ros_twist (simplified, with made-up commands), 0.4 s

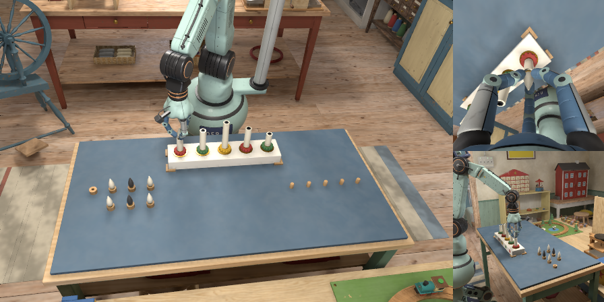R 299 -169 140, 1 0 -100, -96 -29 -1, 13, tips 0 -14 146, 13 6 147, -11 9 146. Base. Camera 1191 -202 913, -71 16 -69, 16 99 6

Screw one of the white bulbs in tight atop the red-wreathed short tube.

twist: {linear: {x: 0.000, y: 0.000, z: 0.000}, angular: {x: 0.00, y: 0.00, z: 0.06}}
gripper: {position: 0.011}
thumb: {thumb_x: 0.000, thumb_y: -0.024, thumb_z: 0.011}
index: {index_x: 0.040, index_y: 0.009, index_z: 0.018}
middle: {middle_x: -0.025, middle_y: 0.028, middle_z: 0.018}
cmd_vel: {linear: {x: 0.000, y: 0.000}, angular: {z: 0.000}}
